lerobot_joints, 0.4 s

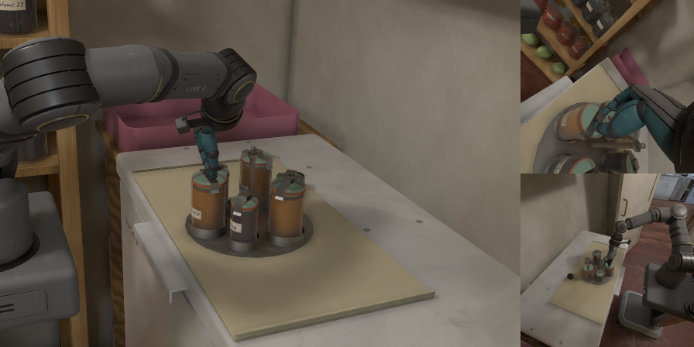R joints -104 -58 -89 115 -29 53 -68, 423 59 127, 12 0 -99, 2 100 0, 9, tips 13 24 104, 13 52 105, 6 38 53. Torso joints 554. Base. Camera 71 -927 562, 38 84 -39, 92 -39 5
{"j1.pos": -104.1, "j2.pos": -58.5, "j3.pos": -88.6, "j4.pos": 115.4, "j5.pos": -29.4, "j6.pos": 53.2, "j7.pos": -67.9, "grip.pos": 11, "thumb_x.pos": 13.0, "thumb_y.pos": 23.9, "thumb_z.pos": 103.9, "index_x.pos": 13.0, "index_y.pos": 52.3, "index_z.pos": 104.7, "middle_x.pos": 5.6, "middle_y.pos": 37.8, "middle_z.pos": 52.9, "t1.pos": 554.2, "forward.pos": 0.0, "left.pos": 0.0, "turn_left.pos": 0.0}

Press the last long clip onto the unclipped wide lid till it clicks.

{"j1.pos": -105.1, "j2.pos": -57.1, "j3.pos": -87.4, "j4.pos": 113.6, "j5.pos": -28.2, "j6.pos": 53.9, "j7.pos": -66.2, "grip.pos": 30, "thumb_x.pos": 12.9, "thumb_y.pos": 10.8, "thumb_z.pos": 103.9, "index_x.pos": 13.0, "index_y.pos": 66.4, "index_z.pos": 104.7, "middle_x.pos": 5.6, "middle_y.pos": 38.8, "middle_z.pos": 55.9, "t1.pos": 554.3, "forward.pos": 0.0, "left.pos": -0.1, "turn_left.pos": 0.0}
